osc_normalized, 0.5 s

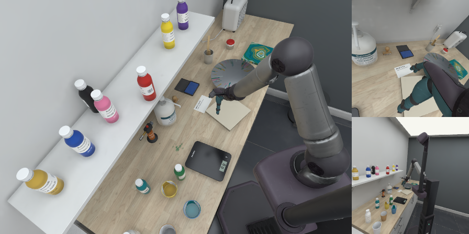R 539 168 1106, -5 24 -97, 99 -9 -7, 96, tips 15 -12 123, 24 105 124, 6 106 125, -10 40 66, -22 39 60. Camera -41 457 2036, 52 -6 -85, -28 -96 -10

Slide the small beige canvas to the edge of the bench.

[0.302, -0.087, -0.575, 0.088, -0.121, -0.066, -1.00, 0.000, 0.000, 0.000, 0.000, 0.000, 0.000, 0.000, 0.000, 0.000, 0.000, 0.000, 0.000, 0.000, 0.000, 0.000]
